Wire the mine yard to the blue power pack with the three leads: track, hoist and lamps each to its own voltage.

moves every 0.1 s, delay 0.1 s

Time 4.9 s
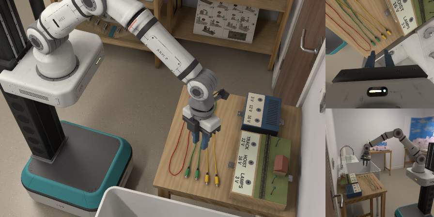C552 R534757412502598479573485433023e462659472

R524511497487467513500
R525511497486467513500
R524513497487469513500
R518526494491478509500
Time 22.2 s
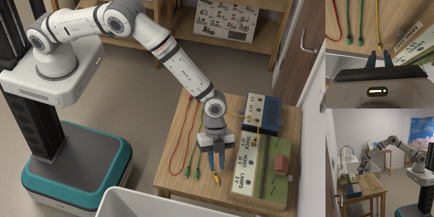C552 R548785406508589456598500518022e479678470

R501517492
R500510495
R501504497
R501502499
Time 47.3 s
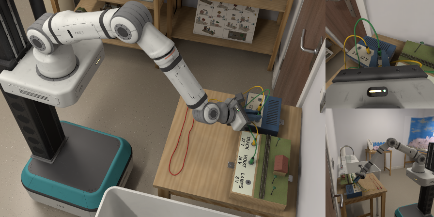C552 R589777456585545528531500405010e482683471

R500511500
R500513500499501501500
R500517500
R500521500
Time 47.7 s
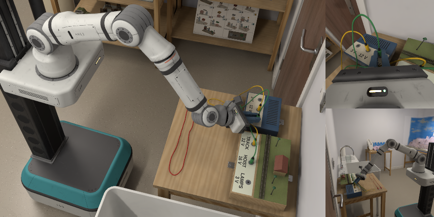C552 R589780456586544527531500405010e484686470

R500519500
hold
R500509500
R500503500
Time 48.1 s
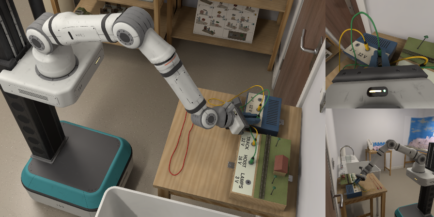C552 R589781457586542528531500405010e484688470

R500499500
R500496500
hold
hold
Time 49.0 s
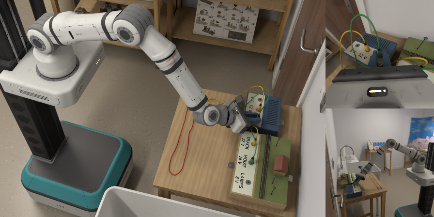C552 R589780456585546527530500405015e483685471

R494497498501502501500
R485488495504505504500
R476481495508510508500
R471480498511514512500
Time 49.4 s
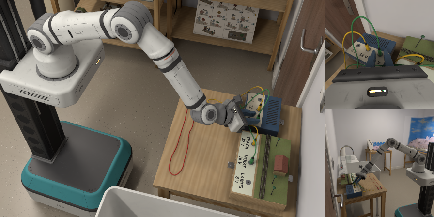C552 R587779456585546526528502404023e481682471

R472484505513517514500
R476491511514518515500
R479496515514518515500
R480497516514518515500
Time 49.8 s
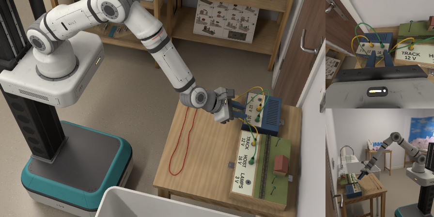C552 R575771457579559515501525403023e474667477

R480497517514518515500
R479497517515518515500
R480497516515518515500
R481498514514518515500
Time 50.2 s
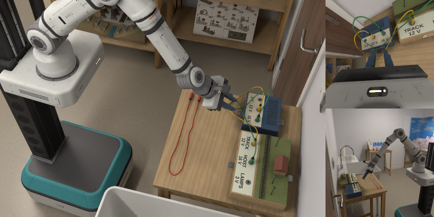C552 R566770464568573509468541414023e469659484

R482499513513517514500
R482499513513517514500
R481500512514518515500
R480500512514519515500
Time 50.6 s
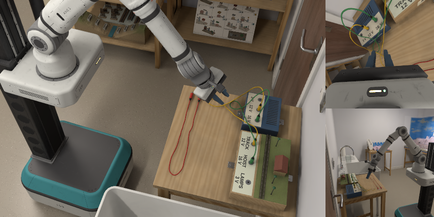C552 R558769470554584509439546435023e465654489

R480501511515519515500
R480501511515519515500
R481500511515519516500
R481500511514518516500
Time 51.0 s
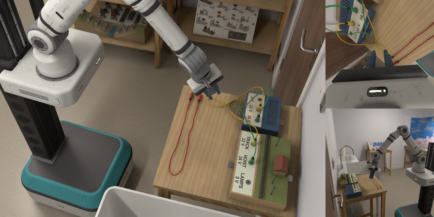C552 R549769475537592515415540465023e464652490

R481501511514518515500
R480501511515519515500
R483504511515519515500
R488513511514518514500
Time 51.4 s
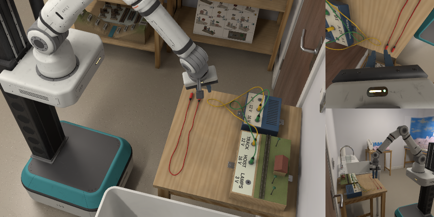C552 R541769480522594527403523498023e464653489

R494522510512516513500
R499524508509511510500
R501520507506507506500
R501513505
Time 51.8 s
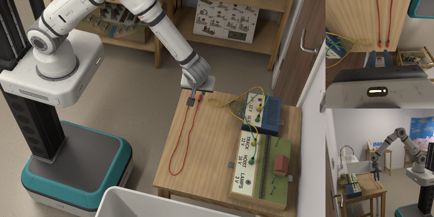C552 R538776484512591538402504522023e470659486

R501507503
R500504502
hold
hold
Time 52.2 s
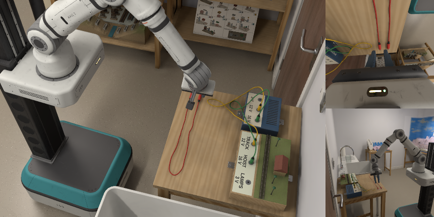C552 R538781485511590541403500526023e472661486

hold
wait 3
R502509505
R504519510
R504525512
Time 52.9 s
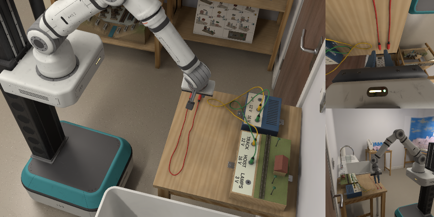C552 R538783486511590541403500526023e473662486

R503523511
R501517508
R501510505
R501505503
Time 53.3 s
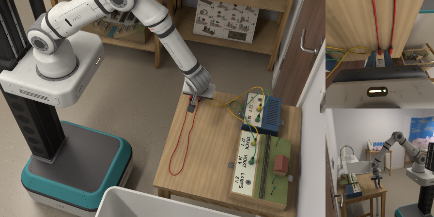C552 R540792491511590541403500526023e478667487

R501502501
hold
hold
R499500500500499500477
hold
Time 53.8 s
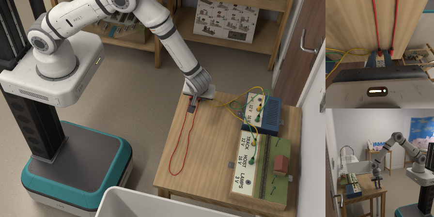C552 R540794492511590541403500526023e479668487

R500500500500500500500
hold
hold
hold
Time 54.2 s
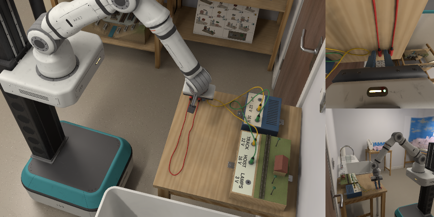C552 R540794492511590541403500525019e479668487

hold
hold
hold
hold
R501488500496498499500
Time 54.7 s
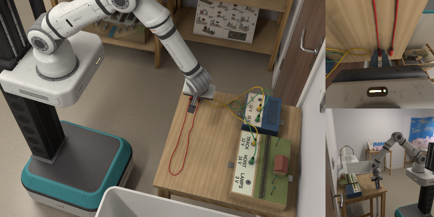C552 R540794492511590541403500525010e479668487

R503475499492496498500
R509463498486493497500
R517458496480491495500
R523462495477489495500
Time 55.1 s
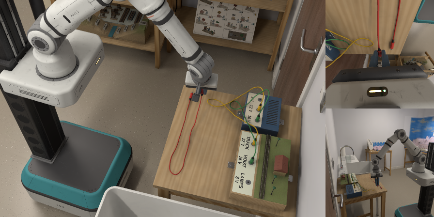C552 R543782491512595528402507517010e474662491

R526469495476488495500
R530479494476489494500
R532484494476489494500
R531487494476488494500
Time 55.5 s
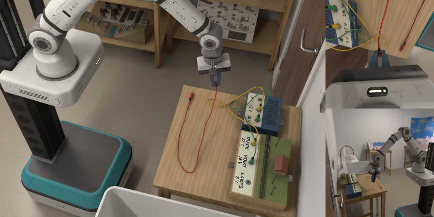C552 R555770488518598495402518496010e471656501

R531488494476488494500
R531489495476488494500
R531489495476489494500
R531489495476489494500
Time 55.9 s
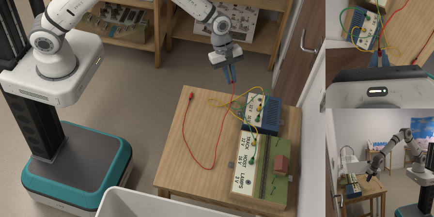C552 R569765486529589466406520471010e475659509

R530490495476488494500
R530493495475488494500
R530498494475488494500
R531505492476488494500
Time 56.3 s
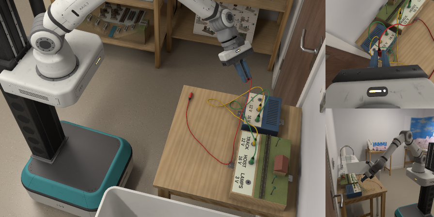C552 R582761484544570444415514449010e480664515

R529510492477489494500
R524512494481491495500
R517511495486493496500
R508509496492496498500
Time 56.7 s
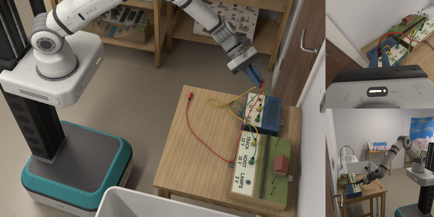C552 R594765481558547434424502435010e488676517

R502508497
R500504499499500500500
R500503499
hold
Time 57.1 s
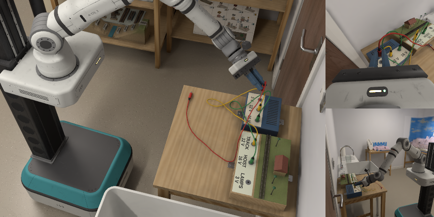C552 R596768481560543433426500433010e491680517

hold
hold
hold
hold
R500509499499500500500
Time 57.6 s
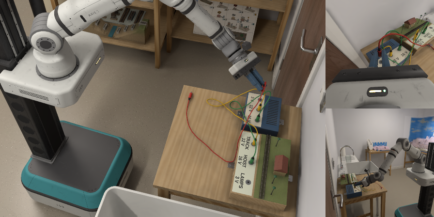C552 R596768480560543433426500433010e491680517

R501518498
R501522498
R500519499
R499514500
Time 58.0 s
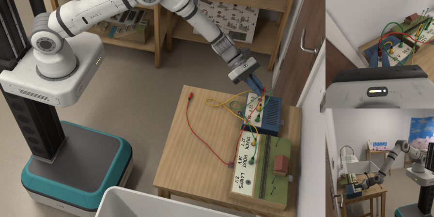C552 R596775480560542432426499433010e494685517

R500511500
R500511500
R500514499
R500518499
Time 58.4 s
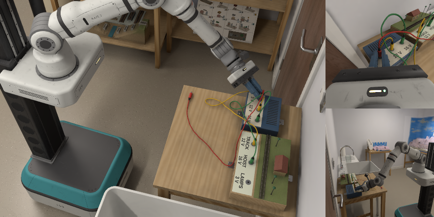C552 R596779480561542432426500433010e495688517

R500521499
R500518499501500502500
R500516499
R500510499
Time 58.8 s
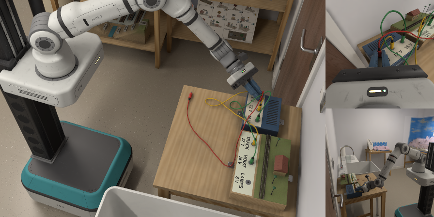C552 R596781480561539431426500433010e496691517

R500504499
R499500499
R499498499
R499497499
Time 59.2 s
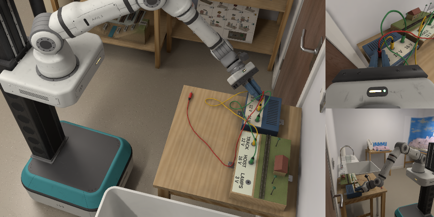C552 R596781480561541432426499433010e496690517

hold
hold
R499497500499500500513
hold
hold
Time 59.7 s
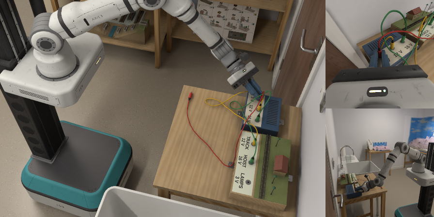C552 R596781480561542433426499433010e495689517

hold
hold
hold
R496496504502501500500
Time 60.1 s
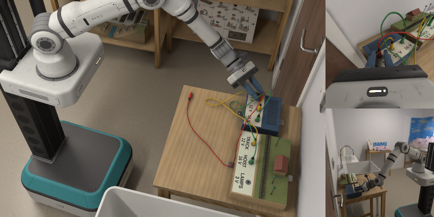C552 R596780480561542432426499433023e495689517

R489488511506503501500
R479482517512506502500
R470479518518509504500
R463483513522511505500
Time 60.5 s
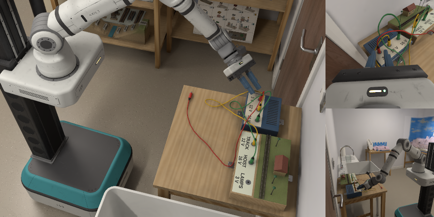C552 R589775485555552435422505438023e492682519

R460489506524512506500
R459494501525512506500
R460496500525512506500
R460497499525513506500
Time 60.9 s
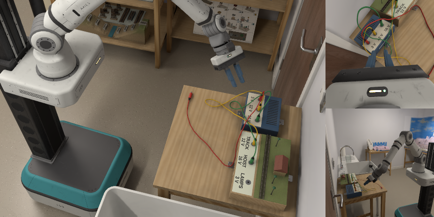C552 R572770488540576449412518457023e481665516

R460497499526513506500
R460498498526512506500
R460499497526512506500
R461500496525512507500
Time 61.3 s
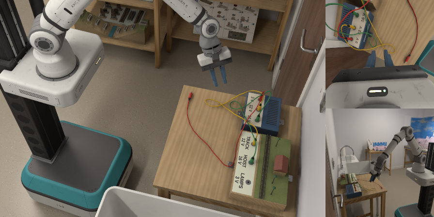C552 R555769487526593475404522482023e471655509

R462501495525512507500
R462501495526513506500
R461501495526513506500
R465506497525512506500
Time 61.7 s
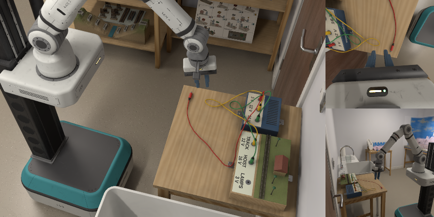C552 R541769486516599503401516504023e463650499

R473515500525512506500
R484522503521510504500
R495524506514507503500
R500520507507504502500
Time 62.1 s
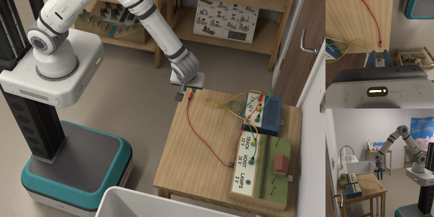C552 R529776486512592537403503526023e463652489

R501513505
R500507503501500500500
R500503502
hold
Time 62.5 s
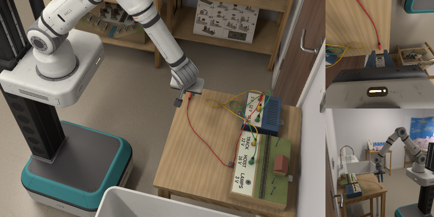C552 R529781488512590541404500528023e467656487

R500500500
hold
R500500500
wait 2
R501509505
R503519510499499500500
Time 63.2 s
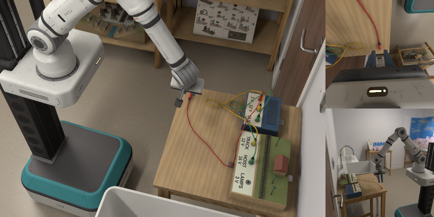C552 R529782488512590541404500528023e468657487

R504524512
R503522511
R501516507
R501510505
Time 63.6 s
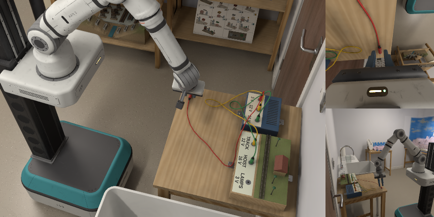C552 R531791493512591540404500527023e473662488

R501505503
R501502501
R500500500
hold
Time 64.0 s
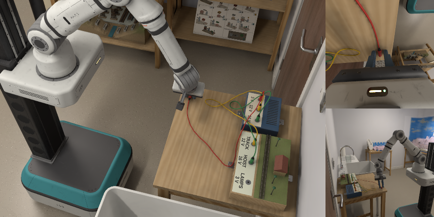C552 R531794494512591540404500527023e475663488

R500500500500500500477
hold
hold
hold
hold
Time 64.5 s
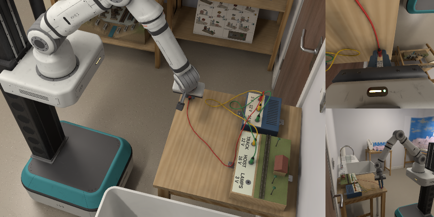C552 R531794494512591540404500527014e475663488

hold
hold
hold
R501486498497496497500
R503473495493492493500
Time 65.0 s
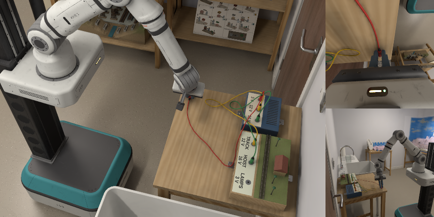C552 R531793494512591540404501527010e475663488

R507465485488487490500
R512464474485483487500
R516467465485482486500
R517472462484482485500
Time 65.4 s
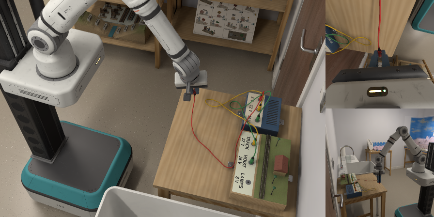C552 R535779486520594527402520504010e466654491

R518479459484482485500
R519485455484482485500
R520489452484482485500
R519490452484481485500
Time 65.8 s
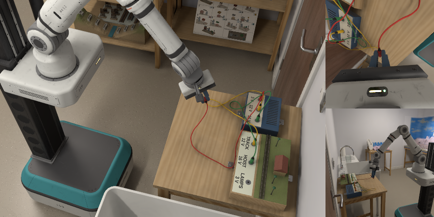C552 R543770467536592512412538471010e461651488

R518490453483481486500
R518490453483482485500
R518490453484482485500
R517490453484481485500
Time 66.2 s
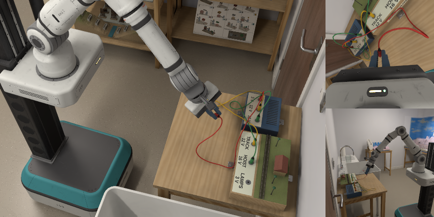C552 R551766447554584504434544439010e461653481

R518490453483481485500
R517491454483481485500
R517491454484482485500
R517493454484482484500
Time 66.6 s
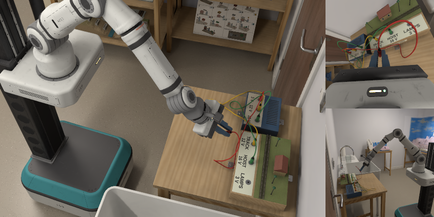C552 R559762426570571503464538415010e461659470

R517497456483481484500
R518501458483481485500
R518505460484481485500
R518509462485482485500
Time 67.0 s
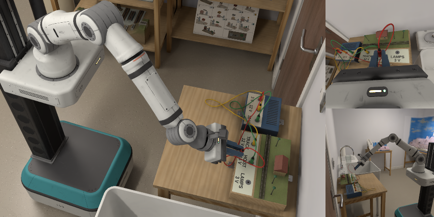C552 R567762407583555509497520402010e464672456

R515510468487485487500
R511509477489489490500
R506507488494494494500
R502507495498498498500
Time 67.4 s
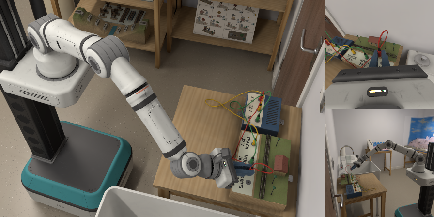C552 R572765396588544518518503402010e467692444

R501505498
R500503500499500500500
hold
hold
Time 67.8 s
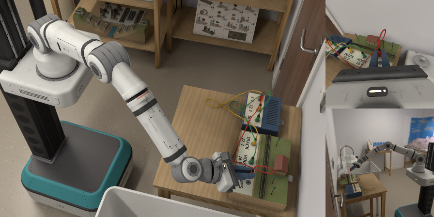C552 R573768394589543518520500402010e467695443

hold
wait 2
R500509502
R501519503
R501523502
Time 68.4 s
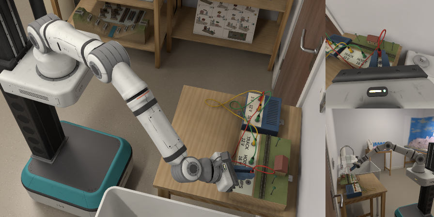C552 R573769395589543518520500402010e467696443

R500521500
R500515500
R500511500
R500511500
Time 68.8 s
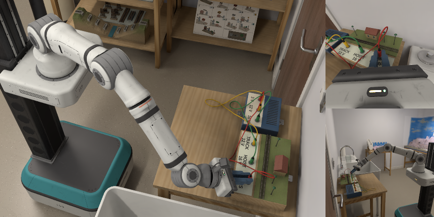C552 R573778395589543518520500402010e469702442

R500514500
R500518500
R500521500
R500521500
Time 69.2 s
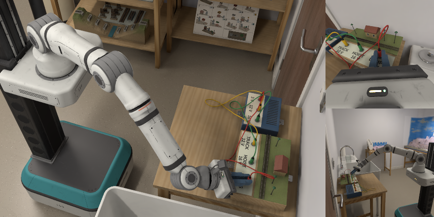C552 R573780395590540519521499402010e469704441

R500516500
R500510500500500504500
R500504500
R500500500
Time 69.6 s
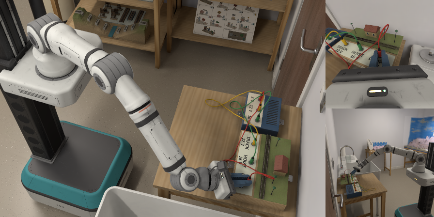C552 R573781395590540519521500402010e469705441

R500498500
R500497500
hold
hold
